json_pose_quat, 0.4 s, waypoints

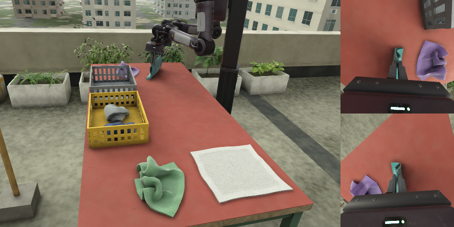R 383 -85 910, 14 5 -99, -99 -7 -15, 5. L 367 134 911, 14 -3 -99, 99 7 14, 4. Base. Camera -169 1646 1391, 23 -86 -47, -96 -28 5
{"right": {"position": [0.383, -0.085, 0.910], "rotation": [0.067, -0.729, 0.680, -0.036], "gripper": 0.005}, "left": {"position": [0.367, 0.134, 0.911], "rotation": [0.061, 0.682, 0.728, 0.039], "gripper": 0.004}, "base": [0.000, 0.000, 0.000]}

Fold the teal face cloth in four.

{"right": {"position": [0.354, -0.088, 0.887], "rotation": [0.089, -0.728, 0.677, -0.058], "gripper": 0.003}, "left": {"position": [0.338, 0.133, 0.888], "rotation": [0.083, 0.680, 0.725, 0.067], "gripper": 0.000}}
